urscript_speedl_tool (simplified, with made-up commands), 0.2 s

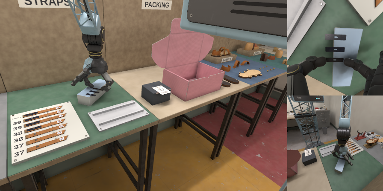R -221 437 835, -3 100 4, -95 -4 31, 46, tips 0 -36 158, 30 125 157, 0 34 160, -30 122 159. Base. Camera 496, 3 49 87, 100 -5 0

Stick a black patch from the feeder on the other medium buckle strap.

speedl(in_tool([0.001, 0.001, 0.007, 0.00, 0.00, 0.00]), a=5)
rq_move(176)
set_thumb([0.000, 0.000, 0.000])
set_index([0.000, 0.000, 0.000])
set_middle([0.000, 0.000, 0.000])
set_ring([0.000, 0.000, 0.000])
set_base([0.000, 0.000, 0.00])
